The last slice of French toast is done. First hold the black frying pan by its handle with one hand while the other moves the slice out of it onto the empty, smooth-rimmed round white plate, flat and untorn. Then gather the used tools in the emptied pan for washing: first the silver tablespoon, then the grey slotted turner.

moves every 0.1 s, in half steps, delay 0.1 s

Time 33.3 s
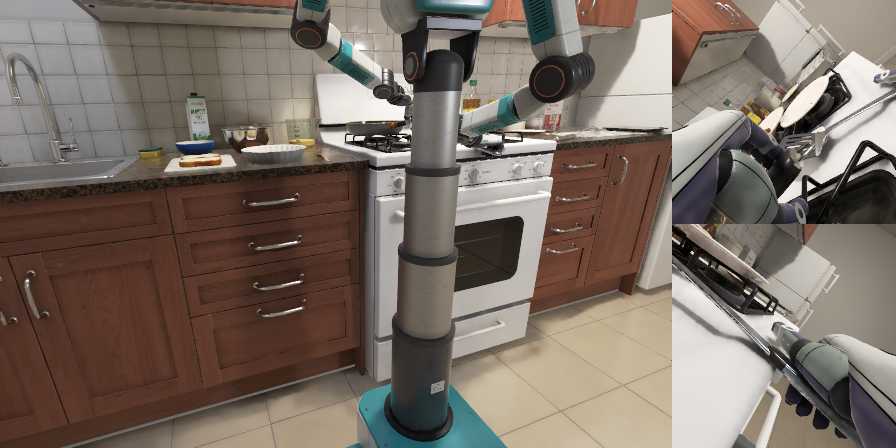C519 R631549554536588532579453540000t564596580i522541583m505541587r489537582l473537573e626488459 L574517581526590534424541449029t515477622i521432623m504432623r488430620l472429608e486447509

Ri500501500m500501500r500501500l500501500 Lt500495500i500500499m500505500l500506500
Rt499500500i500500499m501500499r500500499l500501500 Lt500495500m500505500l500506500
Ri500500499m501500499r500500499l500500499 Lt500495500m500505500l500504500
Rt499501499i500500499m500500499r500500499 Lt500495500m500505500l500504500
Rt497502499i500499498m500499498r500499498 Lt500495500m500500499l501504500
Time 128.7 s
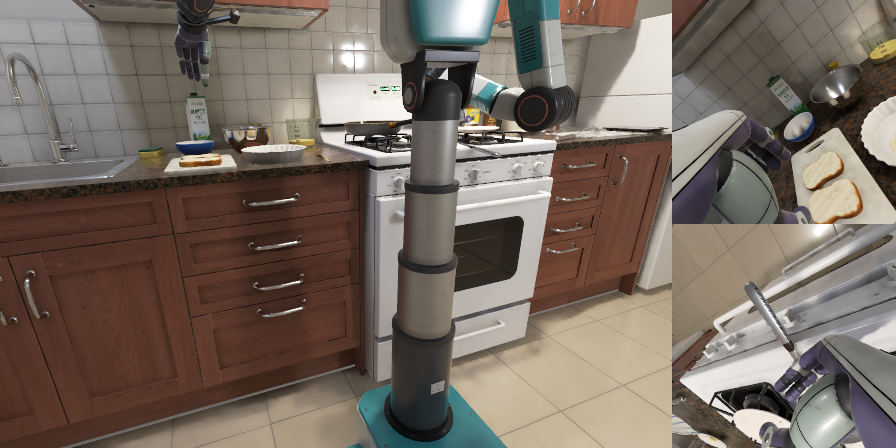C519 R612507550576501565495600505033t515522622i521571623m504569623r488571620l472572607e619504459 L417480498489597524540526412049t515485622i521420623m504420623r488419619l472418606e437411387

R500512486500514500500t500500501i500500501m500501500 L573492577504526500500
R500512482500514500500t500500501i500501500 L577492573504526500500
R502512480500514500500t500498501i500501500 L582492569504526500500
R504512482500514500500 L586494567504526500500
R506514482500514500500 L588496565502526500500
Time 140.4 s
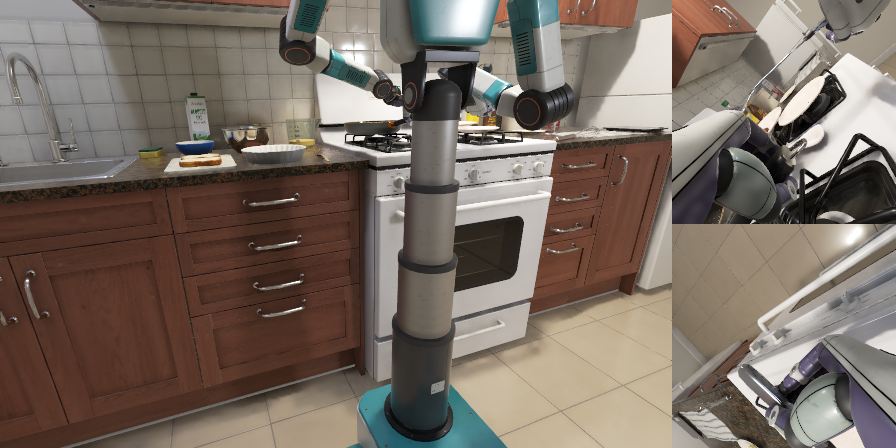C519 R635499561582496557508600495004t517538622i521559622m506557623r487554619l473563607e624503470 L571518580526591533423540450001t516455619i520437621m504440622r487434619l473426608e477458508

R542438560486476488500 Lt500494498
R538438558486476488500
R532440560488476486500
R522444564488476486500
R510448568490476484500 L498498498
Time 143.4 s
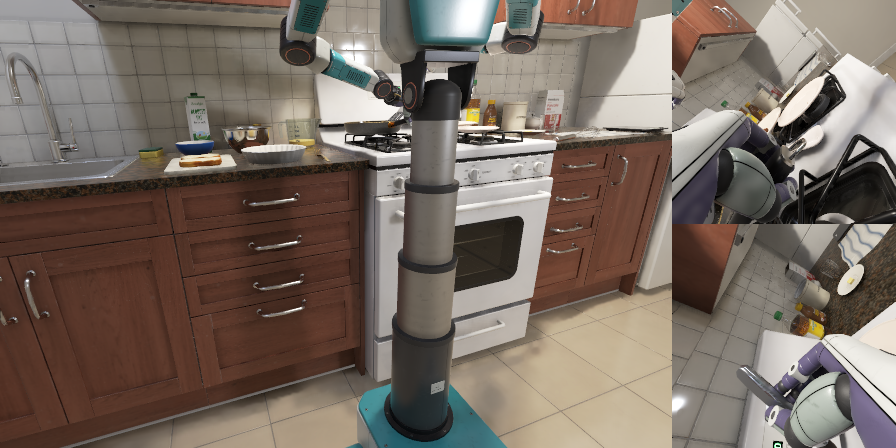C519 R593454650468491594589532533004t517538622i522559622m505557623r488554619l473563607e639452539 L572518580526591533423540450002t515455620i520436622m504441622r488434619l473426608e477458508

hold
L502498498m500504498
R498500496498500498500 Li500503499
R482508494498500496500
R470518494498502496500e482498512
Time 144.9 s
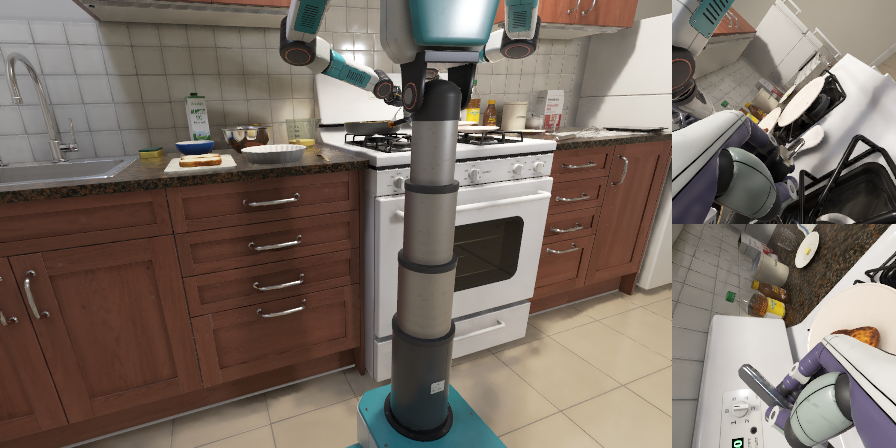C519 R596476653470495595578556527004t517538622i521559622m505556623r488553619l473563607e638455538 L572518580526591533423540450000t515455620i520437622m505442622r488434619l473426608e477458508

R504544500492500520500
R498544498494500518500
R492540494494500516500
R490532492494500514500
R496516494
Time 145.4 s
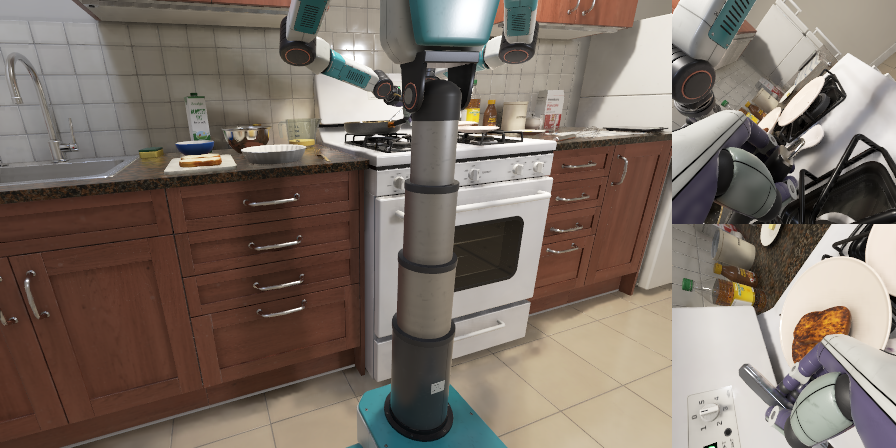C519 R596488652471497596567570523004t517538622i521559622m505556623r488553619l473563607e637459537 L571518580526591533423540450000t516455620i520437622m505442622r488434619l473426608e477458508

hold
L500498500
hold
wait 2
R498496500
hold
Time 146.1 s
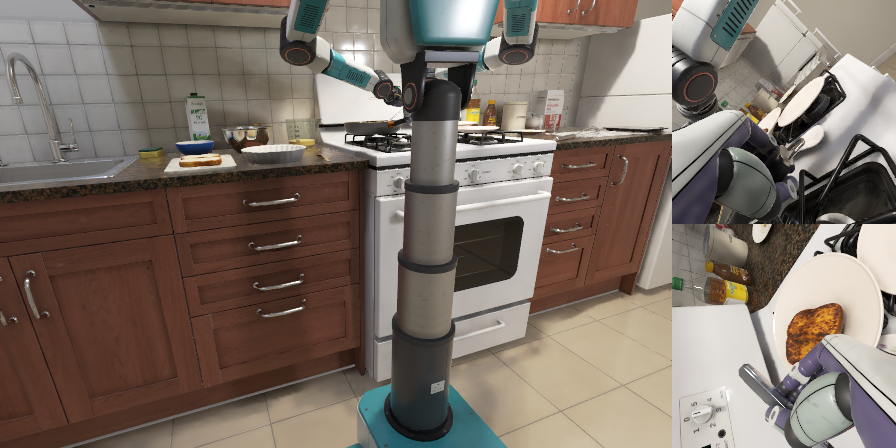C519 R596489652471497596566572522004t517538622i521559622m505556623r488553619l473563607e636459537 L572518580526591533423540450000t516455620i520437622m505442622r488434619l473426608e477458508

Rt500538476
R498498498
hold
hold
R494502496500500502500
R486508494500500504500
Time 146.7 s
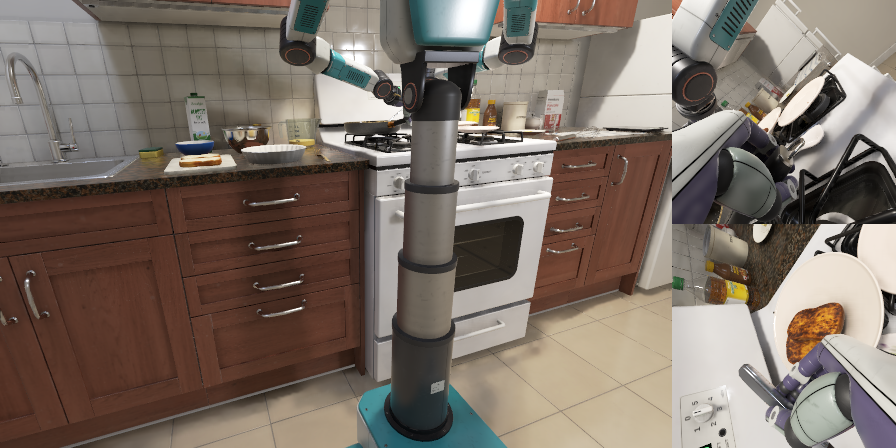C519 R595489652471497596566572522004t517538622i520559622m505556623r488553619l473563607e636459537 L572518580526591533423540450000t516455620i520437622m505442622r488434619l473426608e477458508

R482512492498500506500
R480512490498500506500
R482510490498500506500 Lm500504498
R482510492
R486506494498500502500
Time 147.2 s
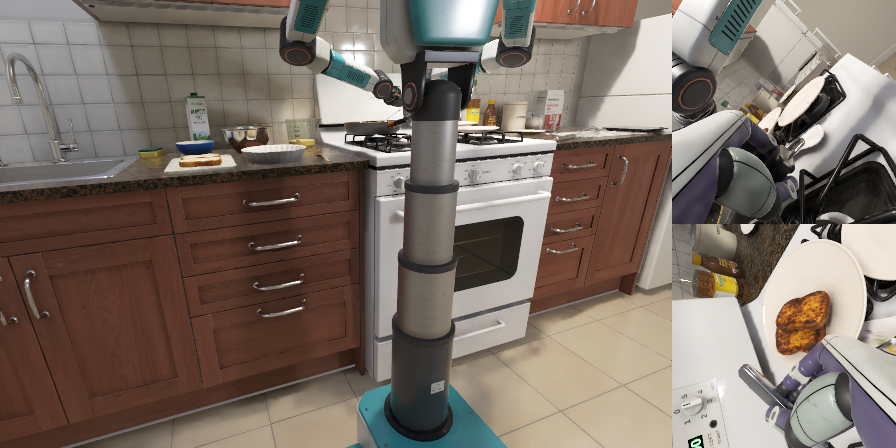C519 R591492650471497596562575521004t516538622i520559622m505556623r488553619l473563607e635461537 L571518580526591533423540450000t516455620i520437622m505442622r488434619l473426608e477458508

hold
Lm500503499
hold
hold
hold
Rt499538476i499475489r501495498
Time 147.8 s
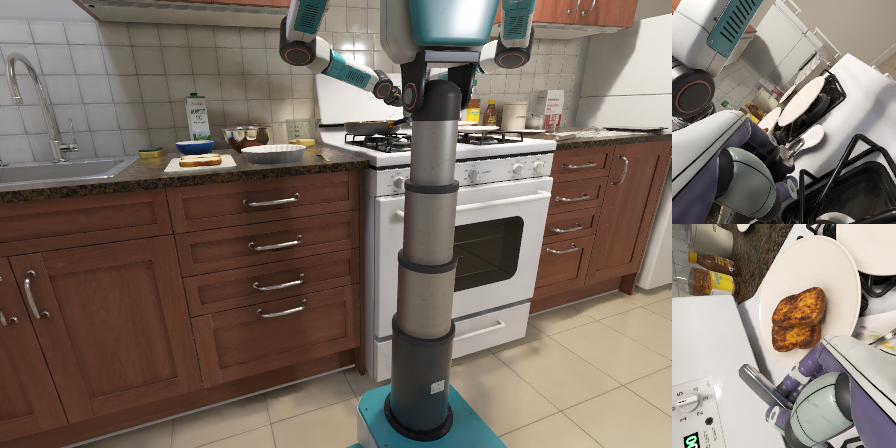C519 R589493650471498596562576520004t516538622i520559622m505556623r488553619l473563607e634462537 L571518580526591533423540450000t516454620i520437622m504442622r488435619l473426608e477458508

R502500498
hold
R502500498 L500496498
R498498500 L498496500
hold
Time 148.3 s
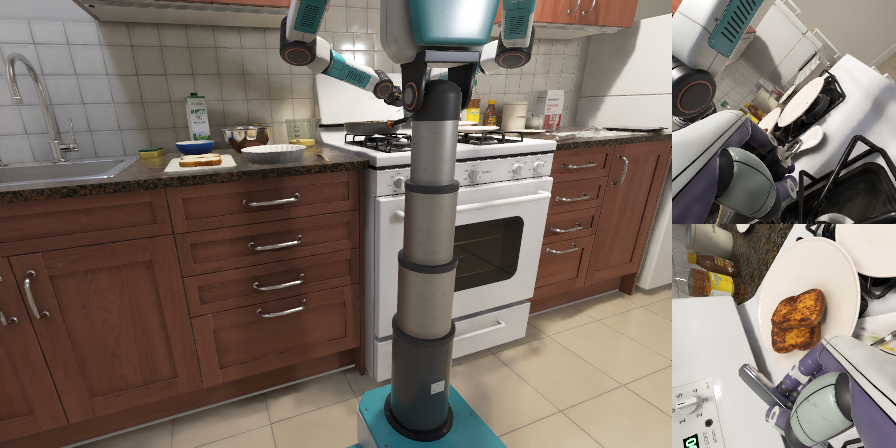C519 R590493650471498596562576520004t516538622i521559622m505556623r488553619l473563607e634462537 L572518580526591533423540450000t516454620i520437622m504442622r488435619l473426608e477458508

R494500498500500502500 L498498500
R486508494500500506500 Lt500495498
R478516490498500510500
R482522490494500516500 L502498498
R488522492492500518500
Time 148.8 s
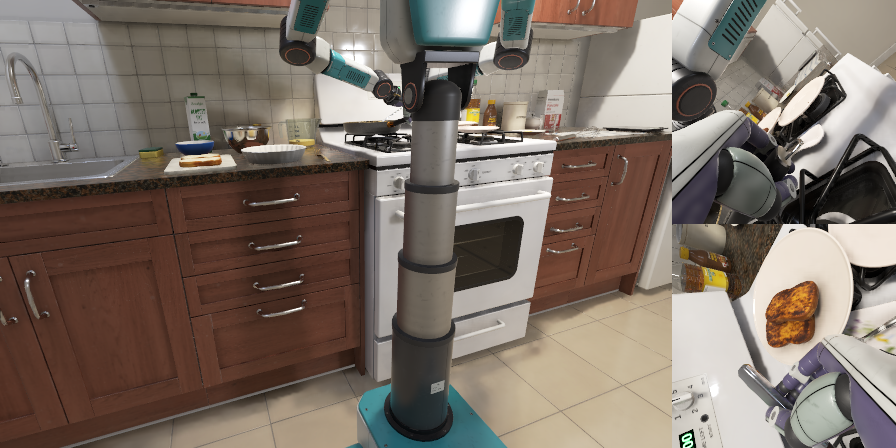C519 R587495649471497596558579520004t516538622i521559622m505556623r488553619l473563607e633463537 L571518580526591533423540450000t516454620i520437622m504442622r488435619l473426608e477458508

R494512496492500520500
R500498498494500518500 L500496498
R504478500496500512500
R508466500
R510460502i498477490r502490496
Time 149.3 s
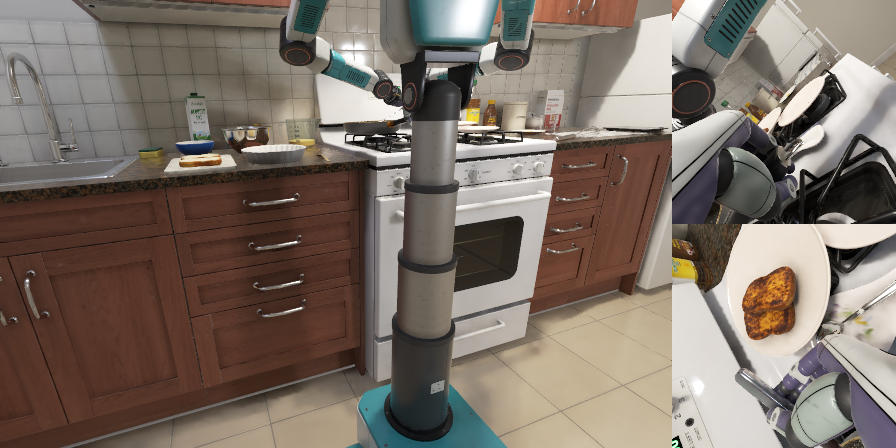C519 R586495648472499596545588514005t514538622i521557622m505557623r488557620l473563607e635462536 L572518580526591533423540450000t516454620i520437622m504442622r488435619l473426608e477458508

R512462504
R514462504500500502500t503539476i498479491
R512470502 Lm500504498
R506482502
hold
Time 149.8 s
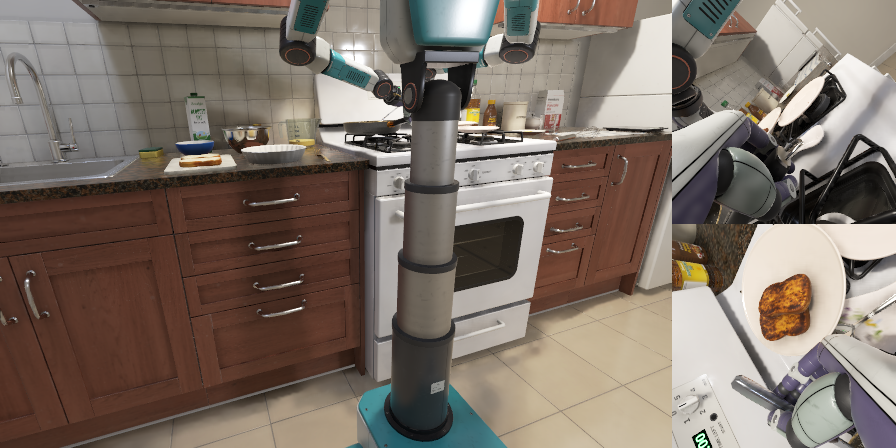C519 R589487649472499596545588514005t513537622i522555621m506557623r489559621l473563607e638458537 L572518580526591533423540450000t516454620i520437622m504443622r488435619l473426608e477458508

Rt505540475i498481492r500489495 Li501502500m500503499
hold
hold
hold
R500498498
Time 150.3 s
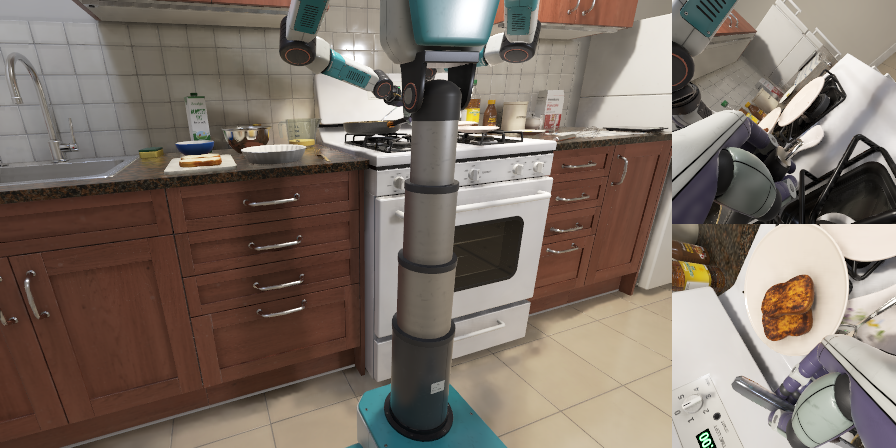C519 R589487650472499596545588514005t512537622i519556621m506557623r488559620l473563607e638458537 L572518580526591533423540450000t516454620i522437622m504443622r488435619l473426608e477458508

Rt507540475
R504502498498500506500
R510512502498500514500 Lt500494498
R518514506496500518500 Li499502499
R520512504496498518500t508540475
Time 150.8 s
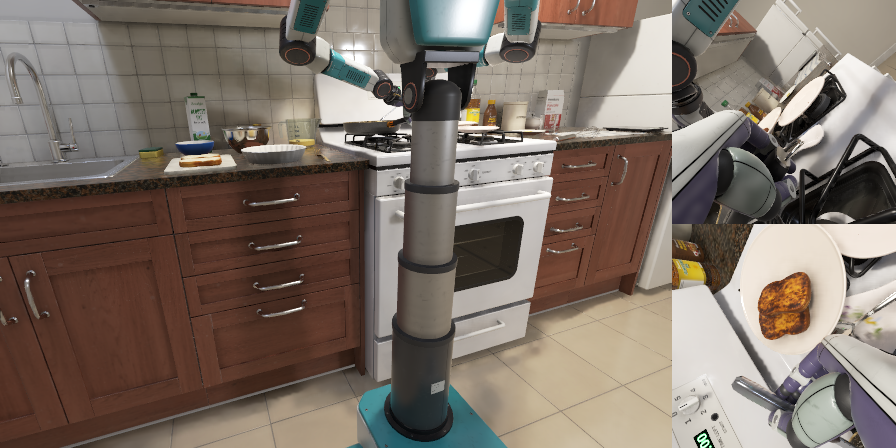C519 R589488650471498596541590514005t512537622i519556621m506557623r488559620l473563607e638458537 L571518580526591533423540450000t516454620i522438622m504443622r488435619l473426608e477458508

R516502502496498518500
R512494502494500518500 Lm500503499
R512484504494500518500
R508480502496500518500t509540475
R504484500496500512500
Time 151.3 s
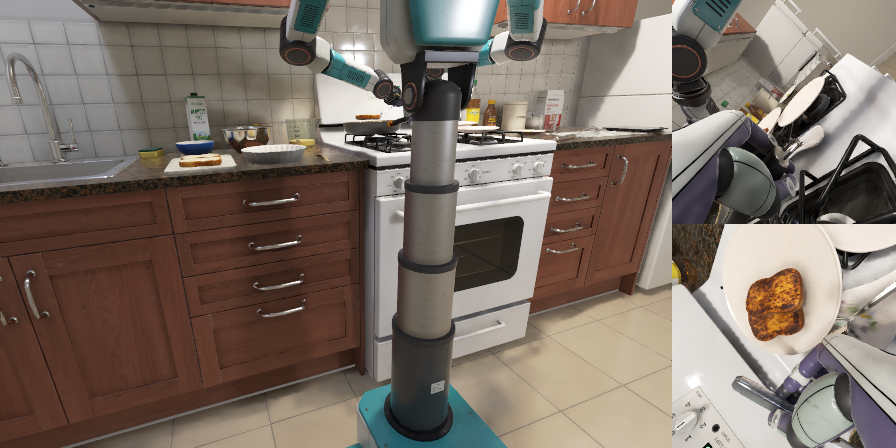C519 R594488651471498596526596510005t512537622i519556621m506557623r488559620l473563607e641457536 L572518580526591533423540450000t515452619i521438621m504443622r488435619l473426608e477458508

hold
hold
R502498498500500502500
hold
Rt509541475 Lm500503498
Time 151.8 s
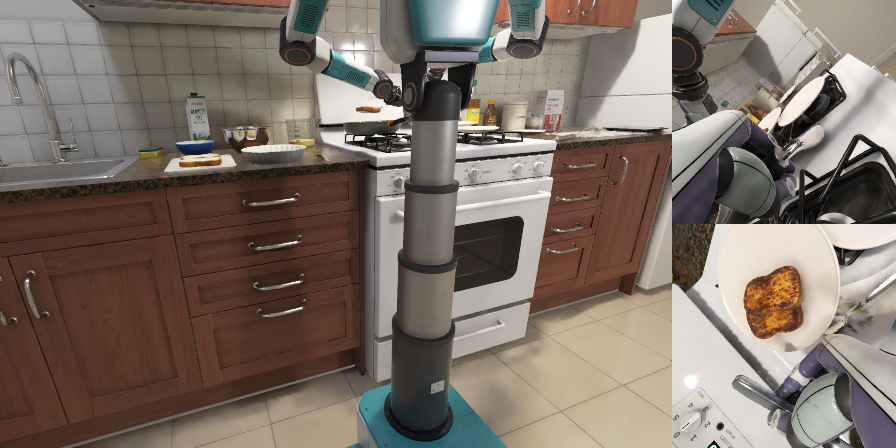C519 R595487651471498596521597508005t513537622i519556621m506557623r488559620l473563607e642455535 L572518580526591533423540450000t515452619i521438621m504443622r488435619l473426608e477458508

R498498500
hold
Lm500503499
Rt510541474 Lt500496498
hold
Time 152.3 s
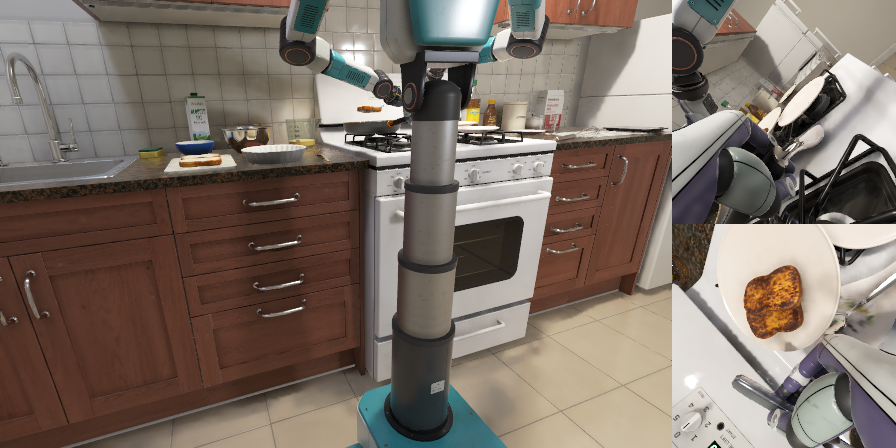C519 R595487652471498596521597508005t513537622i519556621m506557623r488558620l473563607e642456536 L572518580526591533423540450000t516452619i521439621m504444621r488435619l473426608e477458508

hold
hold
hold
hold
R500498498 L500498498
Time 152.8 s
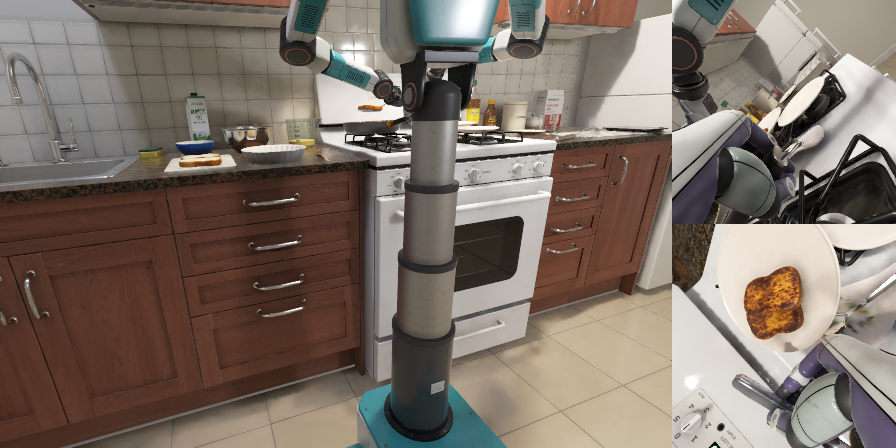C519 R595487651471498596521597508005t514537622i519556621m506557623r488558620l473563607e642456535 L572518580526591533423540450000t515452619i521439621m504444621r488435619l473426608e477458508

R498498500 L498498500
R498498500 Lt500497499
hold
hold
R500498498 L500498500
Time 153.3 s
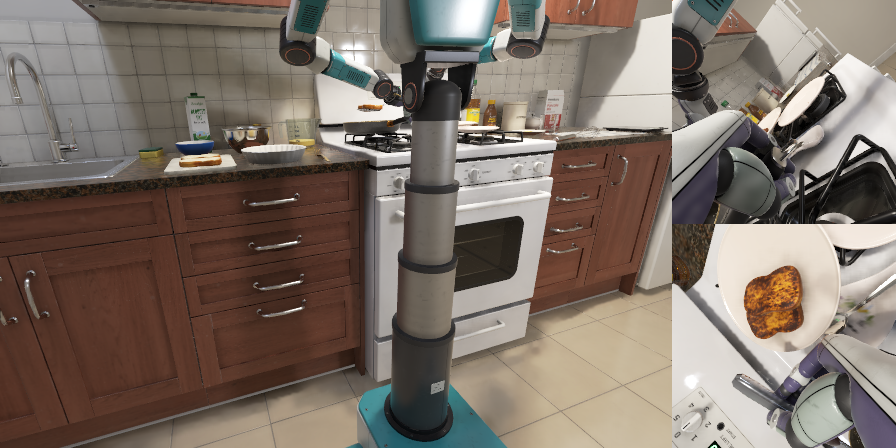C519 R595487652471498596521597508005t514537622i519556621m506557623r488558620l473563607e642456536 L571518580526591533423540450000t515452619i521439621m504444621r488435619l473426608e477458508

R506496496
R524490494500502500500
R544484490502504500500
R558482488502504498500t511541474r501490496
R566480488502506498500
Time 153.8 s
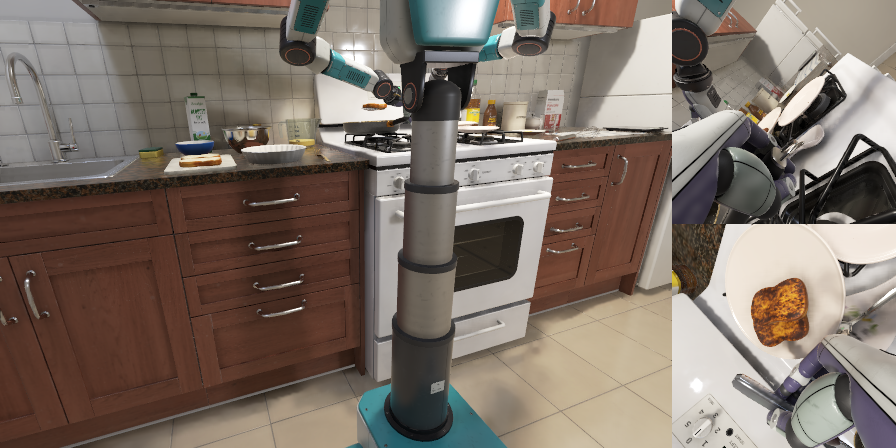C519 R601484651473498596522597509005t514537622i519556621m506557623r488558620l473563607e645454534 L572518580526591533423540450000t515452619i521439621m504444621r488435619l473426608e477458508

R570478489500506498500
R570478487500506498500
R570478485502506498500
R568480482502506498500
R570482481502506498500
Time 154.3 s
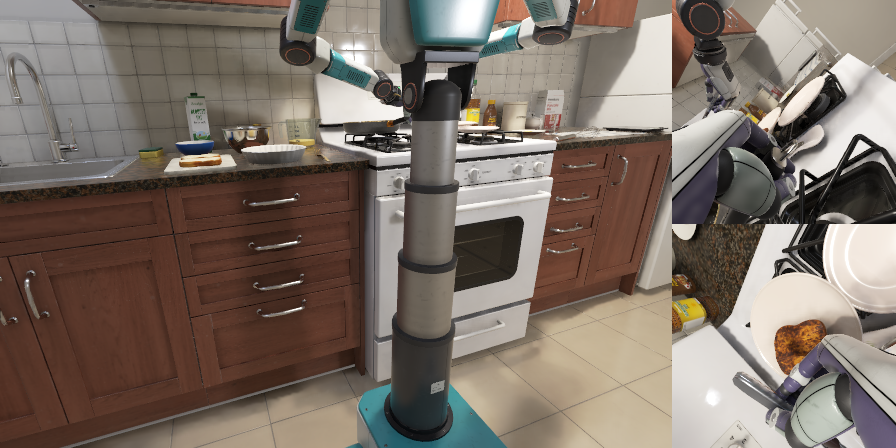C519 R622479647479497598526596508005t515537622i519556621m506557623r488557619l473563607e658447527 L572518580526591533423540450000t515452619i521439621m504444621r488435619l473426608e477458508

R570484481502508498500
R568488478500508500500
R568490476500506500500r500492497
R568490474500506500500
R568492472500508500500
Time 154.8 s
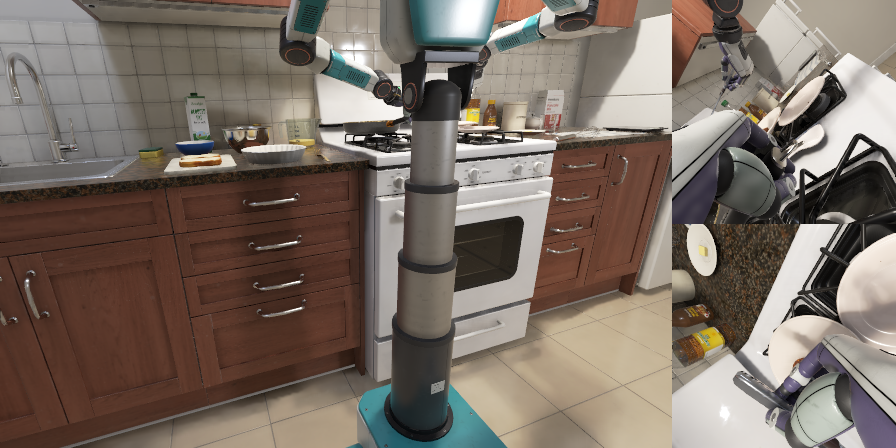C519 R641476641485497599529596507005t515537622i519557621m506557623r488557619l473563607e667440519 L571518580526591533423540450000t515452619i521439621m504444621r488435619l473426608e477458508

R568494472500508500500 Lt500496498
R570496471500508500500
R570496469500508500500
R566498468500508500500
R564502468500506500500 Lt500497499
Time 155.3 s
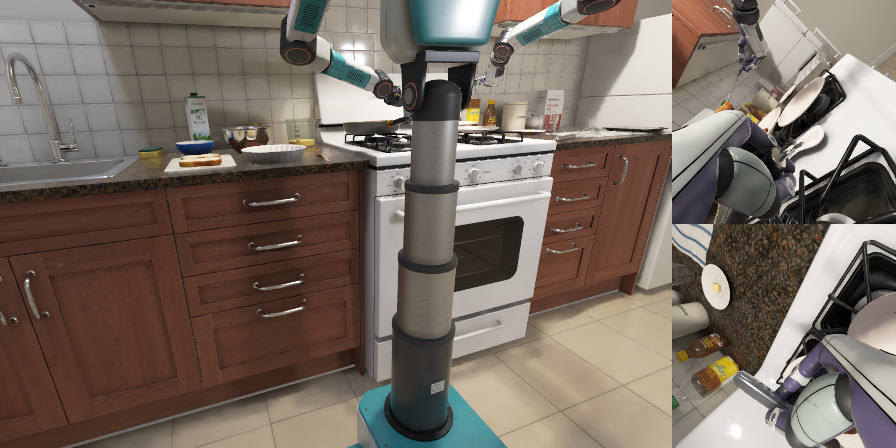C519 R661475634493497600530595505005t515537622i519557621m506557623r488556619l473563607e674431511 L572518580526591533423540450000t515452619i521439621m504444621r488435619l473426608e477458508

R564504466500506500500
R564506466500508500500
R562508466500508500500
R562512464500506500500
R562514464500506500500
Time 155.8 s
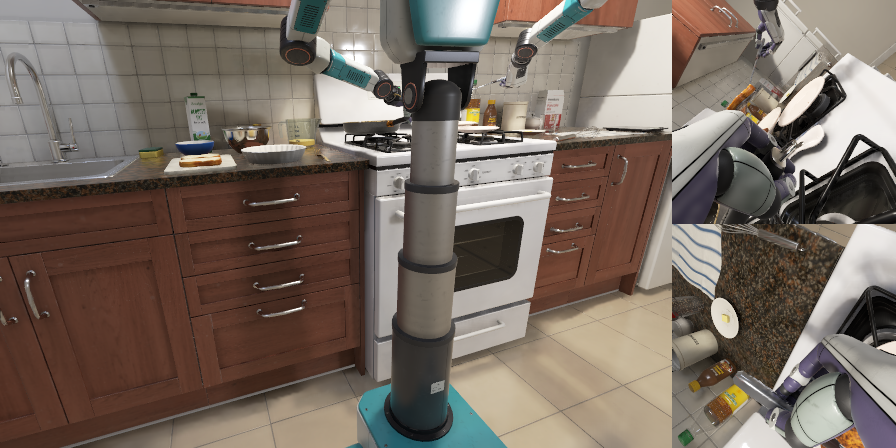C519 R678478625499497600532595504005t515537622i519557621m506557623r488556619l473563607e678422505 L572518580526591533423540450000t515452619i521439621m504444621r488435619l473426608e477458508

R560518462500508500500
R558522462500506500500
R556524464500506500500 Lm500502499
R552526464500506500500
R544522470
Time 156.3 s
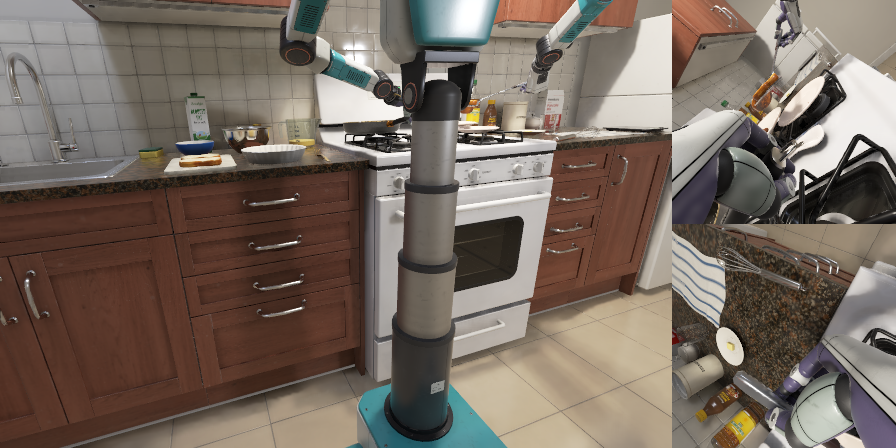C519 R693484617504497600533594502005t515537622i519557621m506557623r488556619l473563607e679418502 L572518580526591533423540450000t515452619i521439621m504444621r488435619l473426608e477458508

R530516478500504502500
R516508488t508541473
Lm501501500
hold
hold
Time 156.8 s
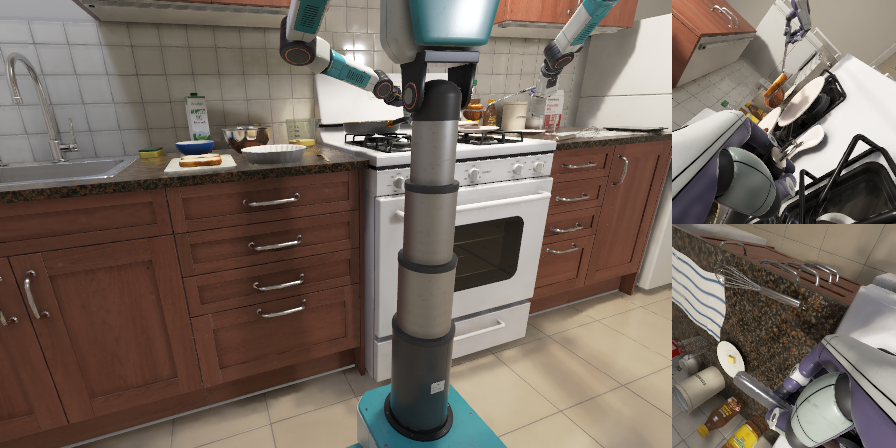C519 R699487613506497600533594501005t515537622i519557621m506557623r488556619l473563607e679418501 L572518580526591533423540450000t515452619i521439621m504444621r488435619l473426608e477458508

Lm500502499
hold
hold
R500498498t507539474i501477490 L500498498
R498498502 L498498500
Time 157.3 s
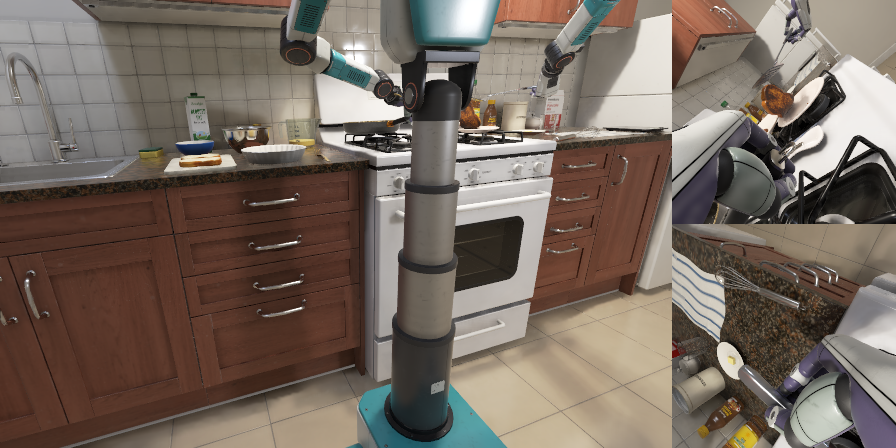C519 R699487613506497600532595501004t517538622i519558622m505556623r488554618l473563607e679418500 L572518580526591533423540450000t516452619i521439621m504444621r488435619l473426608e477458508

hold
R498498500
R498498498500500500500t505539475r501496498 L498498500
R486502480500506500500
R470506454500516502500 L500498498i500502500
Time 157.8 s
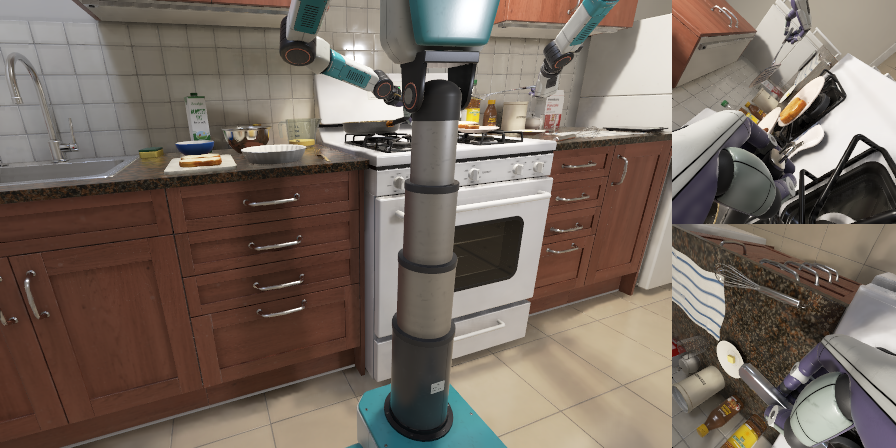C519 R699487613507497600533594501004t518539622i520559622m506556623r488553618l473563607e679418501 L572518580526591533423540450000t516452619i521439621m504444621r488435619l473426608e477458508

R452508436502524504500r500497499
R441510426502528504500
R437512422500528506500 Lt501496498
R437514420500528506500
R437514420500530506500t504538476r501496498 L500496498
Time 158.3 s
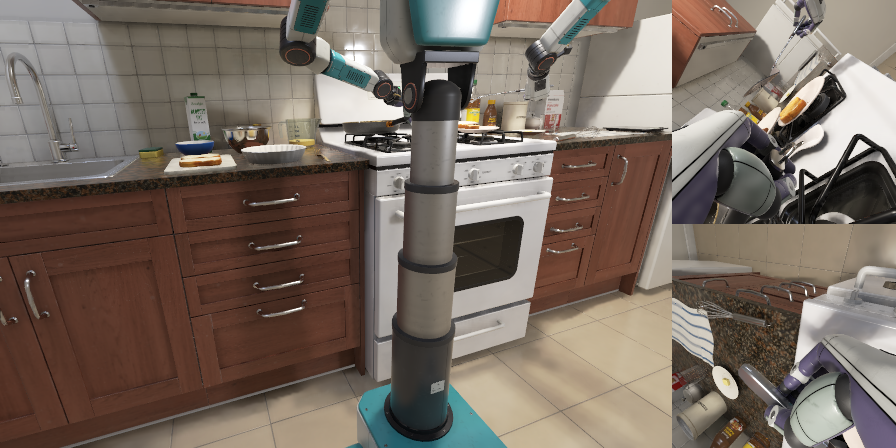C519 R684490592532497595528596493004t518539622i520559622m506557623r488554619l473563607e680412497 L572518580526591533423540450000t516452619i521439622m504444621r488435619l473426608e477458508

R435516422500530506500 Lm500501500
R435518426502530506500
R433522430504532504500 Lt500496499
R428526433504532506500r500497499
R426530435504532506500 Li500502499
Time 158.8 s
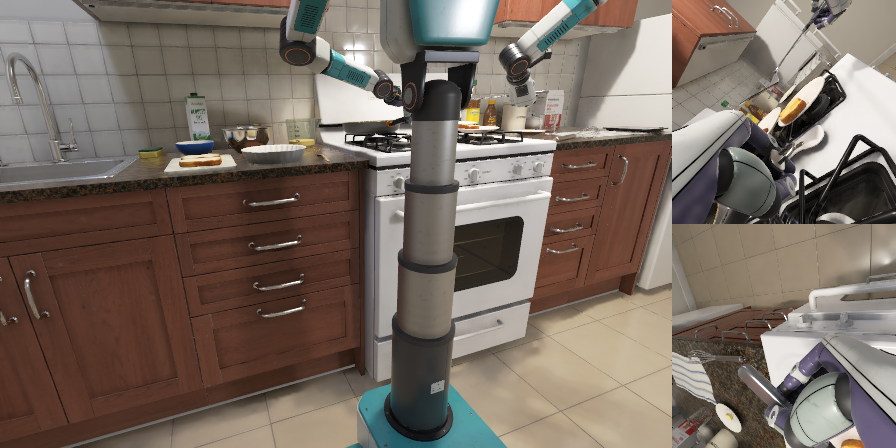C519 R669495573555498583522597488004t517539622i520559622m506557623r488554618l473563607e680417500 L572518580526591533423540450000t516452619i521439622m504444622r488435619l473426608e477458508

R424532439506530506500 Lt500495498m500502499
R422536443506530506500 Li500503499
R422536445506532506500
R422538447506530506500
R438532460506524506500
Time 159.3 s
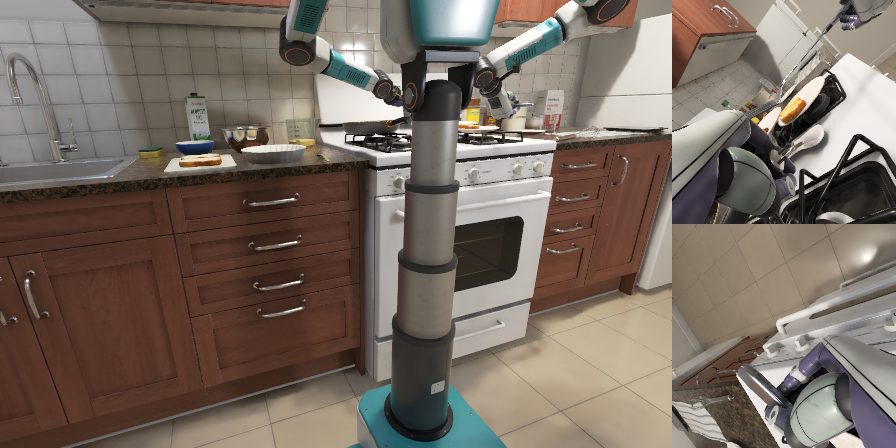C519 R647506555578498562512599488004t517539622i520559622m506557623r488554619l473563607e671444511 L571518580526591533423540450000t516452620i521440621m504444622r488435619l473426608e477458508

R458522472504518504500
R470514478504514504500e476530518
R472514482504512504500e476514528
R470516482502510504500t503538476e466496548
R464522478502512504500e454486568
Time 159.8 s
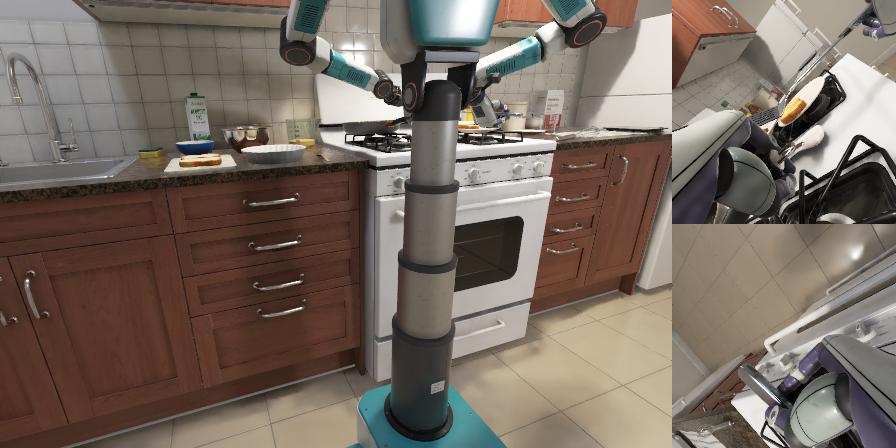C519 R637511548586500551507599489004t517539622i520559622m506557623r488554619l473563607e663451518 L572518580526591533423540450000t516452619i521440621m504444622r488435619l473426608e477458508

R452532470506520504500e431494580
R444548466506526504500e421516569
R450566472506524504500e430538543
R466580482506518504500
R482578492504510504500
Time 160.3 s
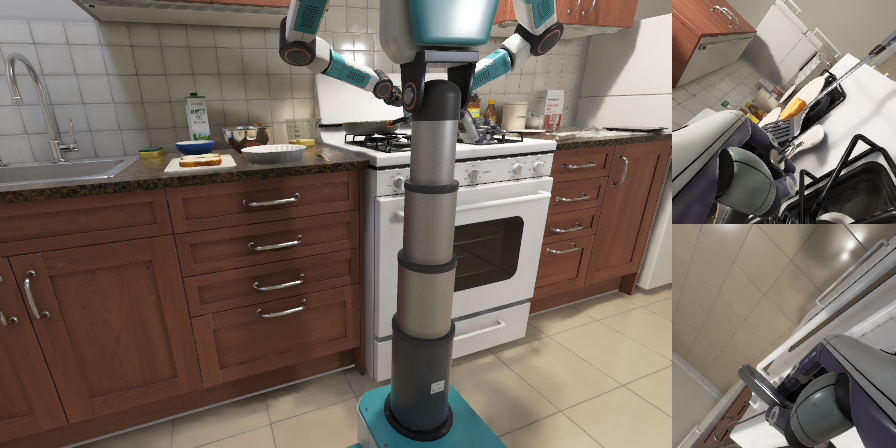C519 R626524541593500536503600493004t517539622i520559622m506557623r488554619l473563607e648454532 L571518580526591533423540450000t516452619i521440621m504444622r488435619l473426608e477458508

R492566500
R496550502500502502500
R498532502
R498514500
R500504498t501526487i500484495m499489495r500498499
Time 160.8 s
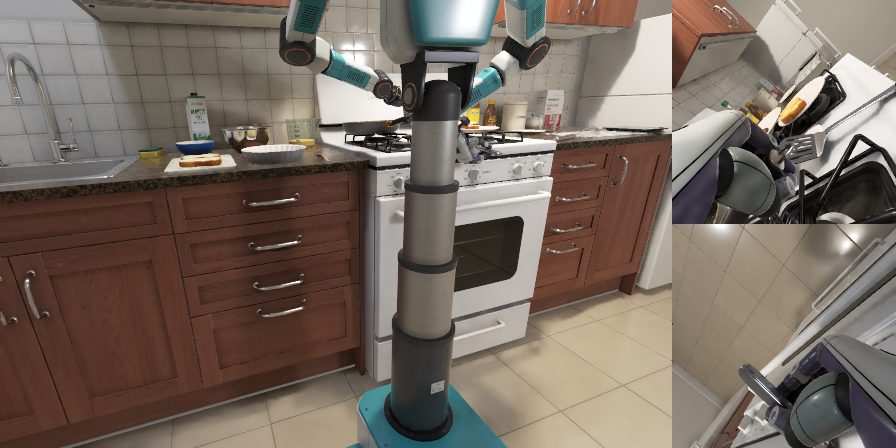C519 R624539541595500532502600494004t517539622i520559622m506557623r488554619l473563607e640464532 L572518580526591533423540450000t516452619i521440621m504444622r488435619l473426608e477458508

Rt500507498i500496499m500498499r500499500
Rt500499500i501500500m501500500r500501500
Ri500501500m501501500l500501500
Rt500500499i500501500m500501500r500502500l500502500
Rt500500499m500501499r500502500l500502500
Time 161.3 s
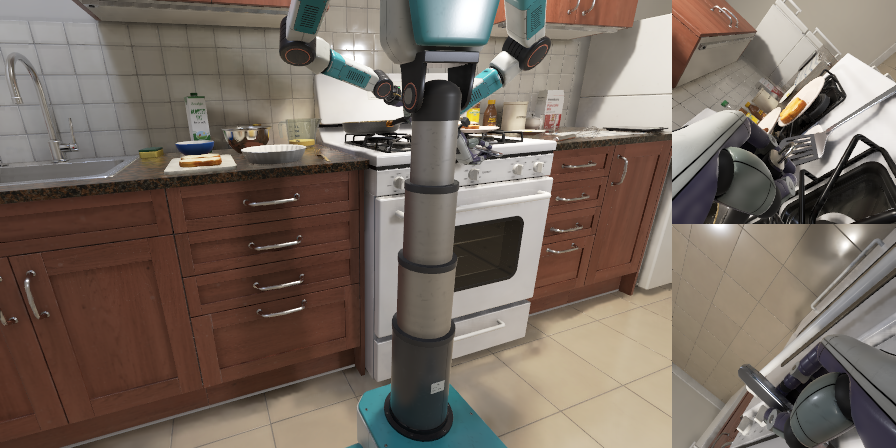C519 R624539541595501532501600494009t517536622i520561622m506558623r488555619l473564607e640464532 L572518580526591533423540450000t516452619i521440621m504444622r488435619l473426608e477458508

Rt500497499i500503499m500504499r500504500l500504500
Rt499491500i500509500m500508500r500509500l500506501
R500498498t498488500i501515500m499510500r500509500l500511500 L500498498
Rt498491500i501511501r500510501l500507500
Rt499496500i501505501m499504500l500505500 Lm500501500
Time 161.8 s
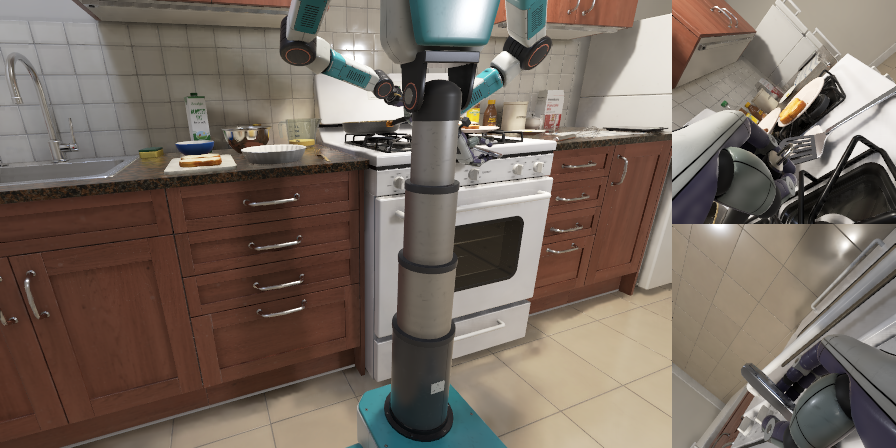C519 R625539541595501532501600494031t516525622i520574622m505569623r488566619l473574608e640464532 L572518580526591533423540450000t516452619i521440621m504444621r488435619l473426608e477458508

Rl500501500
Ri500498500
Ri500497500l500498500
Rr500501500l500498500 Lm500502499
Ri500497500l500497500
hold
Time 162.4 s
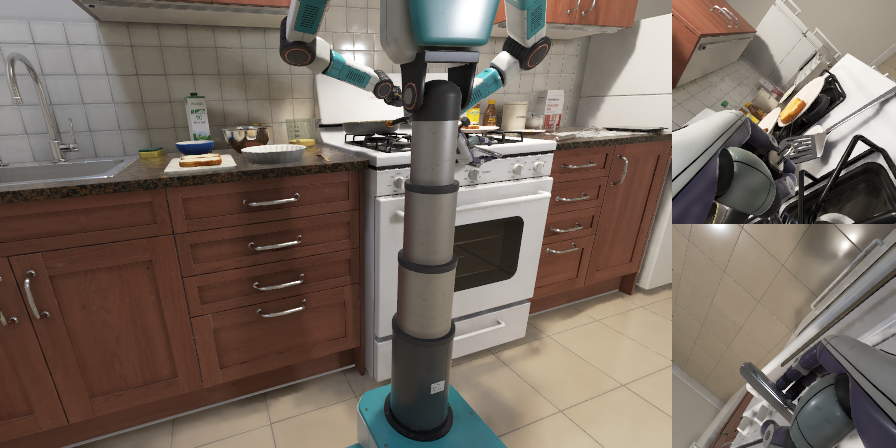C519 R624539541595501532501600494032t515524622i521572623m504570623r488570620l473574608e640464532 L572518580526591533423540450000t516452619i521440621m504444622r488435619l473426608e477458508

R494498496i500498500
R476496486
R464484474
R468452468500502504500e498486510
R486420470500504510500e516448522
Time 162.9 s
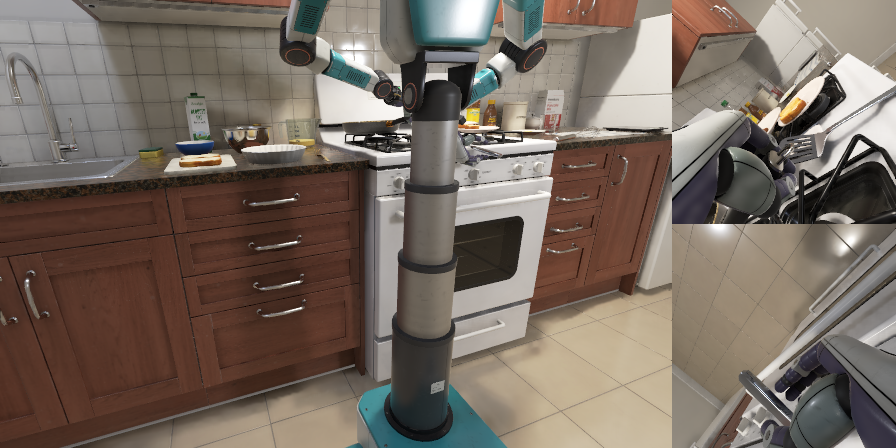C519 R618534536595502532500600494031t515524622i521570623m504570623r488571620l473572608e638464533 L572518580526591533423540450000t516452619i521440621m504444622r488435619l473426608e477458508

R506402478500504512500e532420526
R522404494500506516500e550406514
R536424520500510524500e574406487
R546444542500514530500t500498500i500503500m500503500r500503500l500503500
R550458552500514534500t500494500i500506500m500506500r500506500l500506499
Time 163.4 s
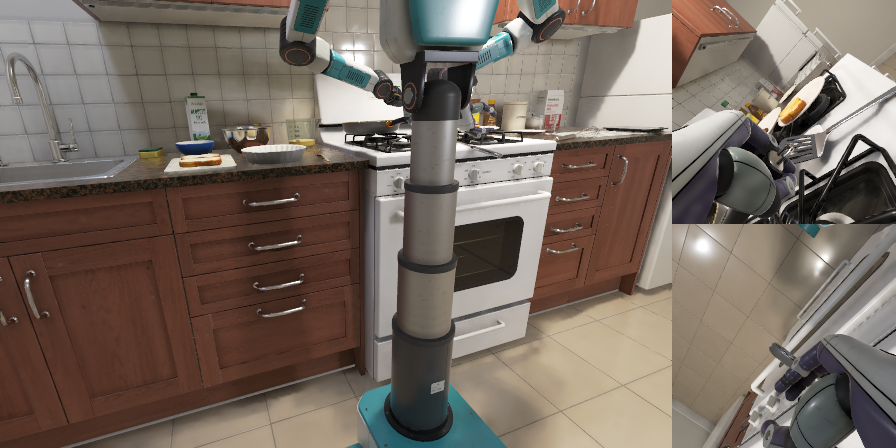C519 R625513538594522525479598494032t515524622i521571623m504571623r488571620l473573608e655441532 L572518580526591533423540450000t516452619i521440621m504444622r488435619l473426608e477458508

R548464556500512534500t500491500i500509500m500509500r500509500l500509499
R546466556500512534500t500489500i500510500m500511500r500510500l500510498
R548466556500512534500t500489500i500511500m500511500r500511500l500510498
R550466558500512534500t500489500i500511499m500511500r500511500l500510497
R548466558500512534500t500489500i500511499m500511500r500511500l500509497
